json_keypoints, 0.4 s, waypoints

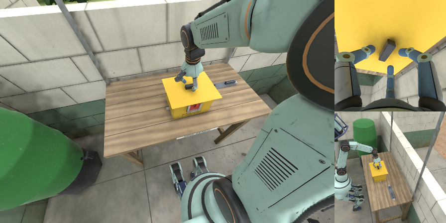R 451 -39 191, 16 -18 -97, 99 -1 17, 57, tips 0 -46 146, 26 15 146, -29 17 146. Base. Camera 51 193 602, 52 -14 -84, -25 -97 0
{"arm": {"points": [431.6, -16.6, 307.8, 413.0, -38.2, 185.1, 488.8, -39.2, 197.8], "thumb": [0.0, -45.9, 146.1], "index": [25.9, 15.0, 145.8], "middle": [-28.7, 17.2, 145.5]}, "base": [0.0, 0.0, 0.000]}

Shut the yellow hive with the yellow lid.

{"arm": {"points": [395.2, -23.9, 365.9, 378.0, -36.2, 239.3, 466.6, -37.3, 260.2], "thumb": [0.0, -42.7, 146.1], "index": [37.3, 21.6, 146.5], "middle": [-37.5, 21.6, 146.6]}, "base": [0.2, 0.2, 0.000]}
